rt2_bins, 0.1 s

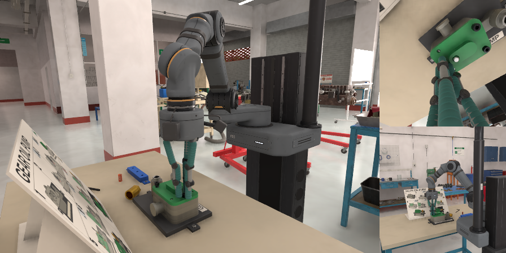R 539 185 881, 0 0 -100, 10 -100 0, 12. Base. Camera 815 610 1139, -56 -80 -19, -82 58 -3

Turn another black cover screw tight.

0 128 128 128 128 128 134 255 128 128 128
